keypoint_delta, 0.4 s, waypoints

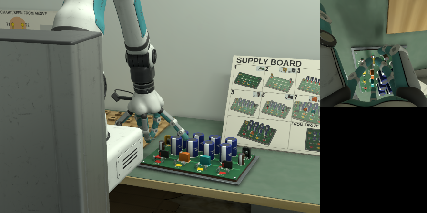R -40 532 1422, 6 99 13, 98 -9 20, 151, tips 0 -124 123, 29 -10 146, 6 8 148, -69 95 129, -10 -3 148. Base. Camera 607, 0 30 96, 100 1 0

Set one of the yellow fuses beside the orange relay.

R572511426510502513502494503t500498499i500500500m496496497r500500501l503503498 B500500500
